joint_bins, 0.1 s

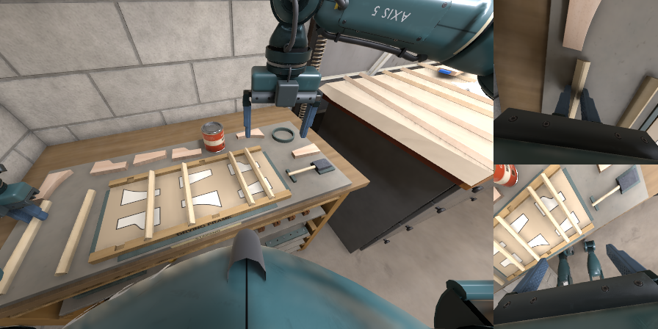R joints 111 26 -87 99 -70 99 -104, 411 -64 277, 0 0 -100, 0 -100 0, 110. L joints 66 93 -84 82 -87 72 9, 332 615 32, 0 0 -100, 34 -94 0, 19. Torso joints 355. Base. Head 0 46. Camera 110 0 484, 69 0 -72, 0 -100 0

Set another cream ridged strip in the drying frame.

128 128 128 128 128 128 128 255 130 130 131 130 127 132 128 0 128 128 128 128 128 128
